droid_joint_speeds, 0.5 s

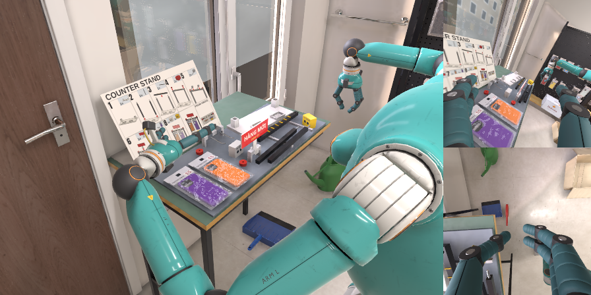R joints 18 82 -3 97 -101 96 13, 375 -539 98, -4 -8 -100, -100 1 4, 20, tips 0 -19 146, 12 18 147, -12 18 147. L joints 33 45 4 100 -63 63 -126, 512 186 275, 33 -94 -7, -89 -33 32, 126, tips 0 75 145, 12 -74 147, -12 -74 147. Torso joints 468. Base. Camera -49 668 713, 56 -62 -55, -75 -66 -3

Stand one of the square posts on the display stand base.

[0.00, 0.00, 0.00, 0.00, 0.00, 0.00, 0.00, 0.84, 0.000, 0.000, 0.000, 0.000, 0.000, 0.000, 0.000, 0.000, 0.000, 0.00, 0.00, 0.00, 0.00, 0.00, 0.00, 0.00, 0.00, 0.000, 0.000, 0.000, 0.000, 0.000, 0.000, 0.000, 0.000, 0.000, 0.000, 0.050, 0.137, -0.003]
